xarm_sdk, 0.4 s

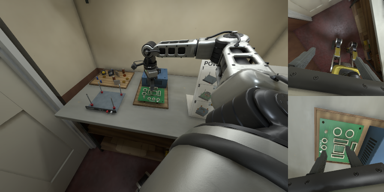R 430 -411 102, -4 -6 -100, 87 -49 0, 51. L 282 192 366, 0 0 -100, 0 -100 0, 110. Base. Head -42 42. Camera 102 -57 449, 55 -50 -67, -67 -74 0
right.set_servo_cartesian([429.9, -411.3, 101.9, -179.9, 4.0, 60.9])
right.set_gripper_position(397)
left.set_servo_cartesian([282.4, 191.9, 366.4, 180.0, 0.0, 0.0])
left.set_gripper_position(850)
base.move(0.0, 0.0, 0.0)
head.move(-42.4, 41.8)

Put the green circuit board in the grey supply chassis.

right.set_servo_cartesian([424.8, -437.7, 81.6, -179.8, 0.0, 39.4])
left.set_servo_cartesian([282.4, 192.1, 366.2, 180.0, 0.0, 0.0])
